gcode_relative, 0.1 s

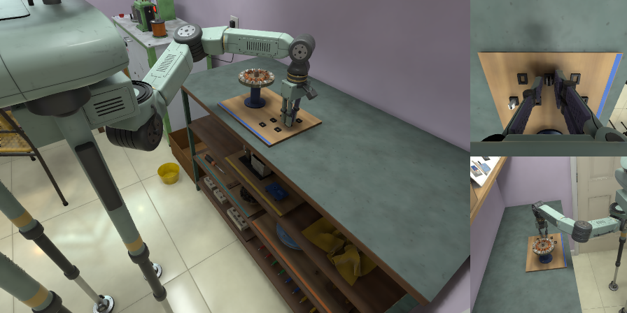R 725 -108 43, 0 0 -100, -100 6 0, 22. Base. Camera 103 -601 545, 45 59 -67, 80 -60 0

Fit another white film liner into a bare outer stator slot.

G91 G1 X0.0 Y0.0 Z0.0 A0.0 B0.0 C0.0 S9.9
